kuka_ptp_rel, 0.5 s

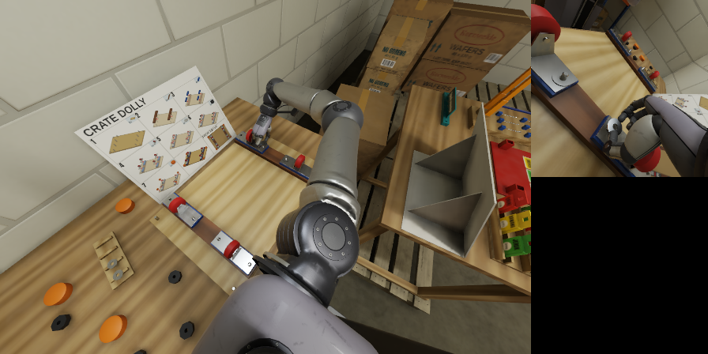R joints 108 80 53 64 -44 -89 -114, 388 -455 65, 0 0 -100, 0 100 0, 11, tips 15 22 91, 15 54 91, 6 37 56, -8 35 50. Torso joints 735. Base. Head -54 57. Camera 91 -60 594, 32 -44 -84, -81 -58 0

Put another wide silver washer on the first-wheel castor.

PTP_REL {A1 -1.46, A2 -0.55, A3 -0.65, A4 -0.60, A5 1.10, A6 1.23, A7 -1.32}
GRIP(7.0)
